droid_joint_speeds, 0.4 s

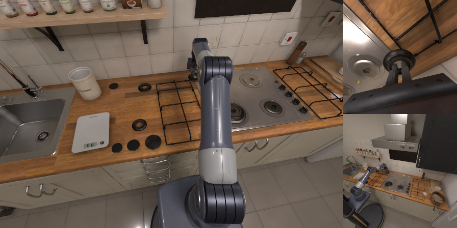R joints 11 66 33 -3 67 11, 747 -142 89, 22 -9 -97, 36 93 0, 12. Torso joints 566. Base. Head -10 52. Camera 16 140 675, 61 -11 -79, -17 -99 0

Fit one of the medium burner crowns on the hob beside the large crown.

[0.11, 0.11, -0.21, -0.02, 0.11, 0.02, 0.87, 0.000, 0.000, 0.000, 0.000, 0.00, 0.00]
